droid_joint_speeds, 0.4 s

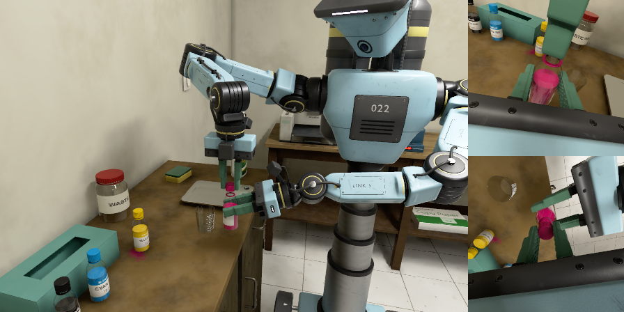R joints -42 115 40 114 105 -78 -141, 383 -360 181, -1 0 -100, 0 100 0, 22. L joints 63 -16 -93 68 28 -13 38, 384 -365 116, 21 -94 -26, -98 -22 0, 36. Torso joints 329. Camera 1060 -183 500, -91 -23 -33, -24 97 0

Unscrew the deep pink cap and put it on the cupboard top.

[0.08, 0.02, 0.03, -0.05, 0.08, -0.10, -0.04, 1.00, 0.00, 0.00, 0.00, 0.00, 0.00, 0.00, 0.00, 0.76, 0.000]
